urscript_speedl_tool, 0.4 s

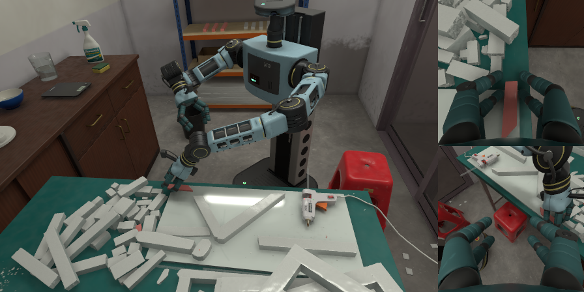R -124 554 886, 39 72 -57, -82 0 -57, 59, tips 19 -38 131, 19 38 131, -19 37 131, -19 -38 131. L -233 700 722, -60 80 9, 14 0 99, 25, tips 19 21 131, 19 -20 131, -19 -20 131, -19 21 132. Camera 734, -5 60 80, 100 8 0

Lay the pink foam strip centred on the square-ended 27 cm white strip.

speedl(in_tool([0.000, 0.000, -0.001, 0.00, 0.00, 0.00]), a=5) # right
rq_move(119) # right
set_thumb([0.000, 0.000, 0.000]) # right
set_index([0.000, 0.000, 0.000]) # right
set_middle([0.000, 0.000, 0.000]) # right
set_ring([0.000, 0.000, 0.000]) # right
speedl(in_tool([0.001, 0.000, -0.001, 0.00, 0.00, 0.00]), a=5) # left
rq_move(177) # left
set_thumb([0.000, 0.000, 0.000]) # left
set_index([0.000, 0.000, 0.000]) # left
set_middle([0.000, -0.008, -0.001]) # left
set_ring([0.000, 0.000, 0.000]) # left
